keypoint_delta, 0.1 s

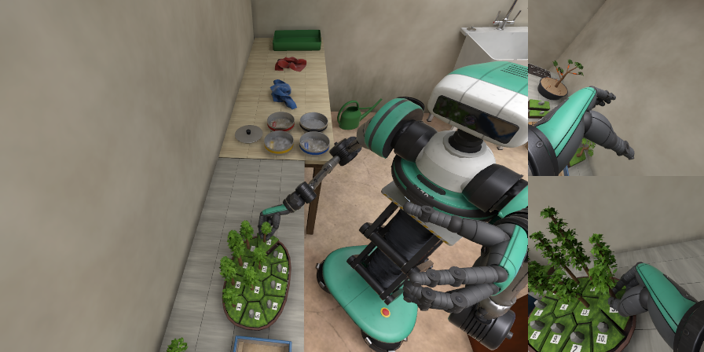R -42 893 504, -28 65 -70, -93 0 37, 0, tips 15 37 124, 17 56 125, 7 45 63, -10 43 56, -22 42 50. L 176 320 167, -95 2 32, 32 13 94, 96, tips 15 12 123, 21 -106 124, 4 -106 125, -13 -107 122, -28 -104 102. Base. Camera 1001, -4 74 67, 100 5 0

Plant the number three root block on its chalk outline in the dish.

R500500501500499499500499499t502512496i502489496m500500500r500500500l501499500 L500500500 B500500500
